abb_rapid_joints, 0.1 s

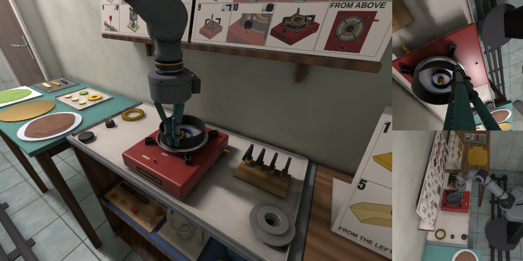R joints -44 70 53 83 -14 52 30, 563 -85 116, -1 1 -100, -94 -34 1, 7. Torso joints 831. Base. Camera 250 -372 434, 69 46 -56, 56 -83 0
MoveAbsJ [-43.6,70.1,52.8,83.0,-13.6,52.2,29.7], vmax, fine, tool0;
g_MoveTo 6.7;
Set_torso [830.8];
Set_base [0.0,0.0,0.0];

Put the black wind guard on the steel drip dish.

MoveAbsJ [-44.1,71.2,53.8,83.6,-11.7,49.7,28.8], vmax, fine, tool0;
g_MoveTo 0.0;
Set_base [0.0,-0.1,0.0];
